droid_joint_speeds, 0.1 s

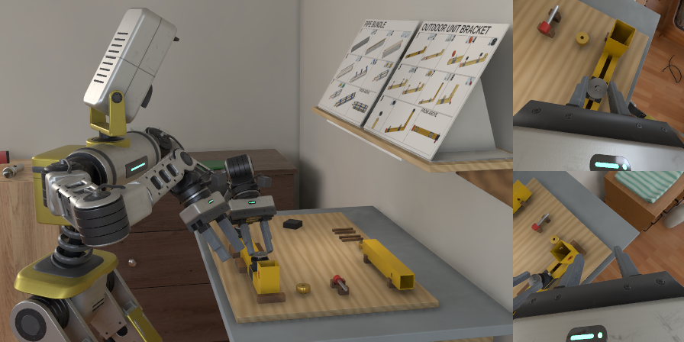R joints 90 51 -80 140 -119 100 92, 398 -174 946, 60 -8 -80, -14 -99 0, 56. L joints 47 27 -48 127 -129 91 21, 406 17 890, 38 -46 -80, -78 -63 -1, 35. Torso joints 319. Base. Camera 861 -1573 1431, -27 94 -21, 96 28 -1

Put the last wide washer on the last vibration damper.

[0.01, -0.03, 0.00, -0.01, 0.01, 0.02, 0.01, 0.49, -0.01, 0.01, 0.00, -0.02, 0.00, -0.03, -0.02, 0.77, -0.001, 0.000, 0.000, 0.00]
